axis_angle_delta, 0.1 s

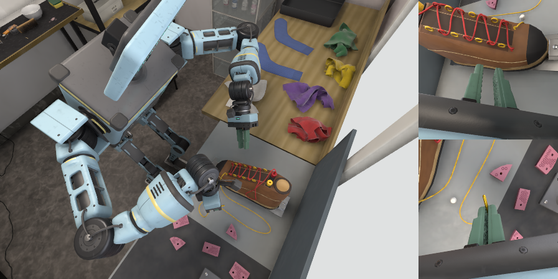R 559 -168 132, 27 -11 -96, 62 -74 26, 3. L 531 81 138, 46 -61 -64, -81 0 -58, 17. Base. Camera 652 -301 876, -29 40 -87, 84 54 -4

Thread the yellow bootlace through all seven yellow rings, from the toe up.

right position: -1.4 3.3 0.0; rotation: -0.29 -0.33 0.90 9.4; gripper: 0.0
left position: 0.0 0.0 0.0
base: 0.0 0.0 0.0
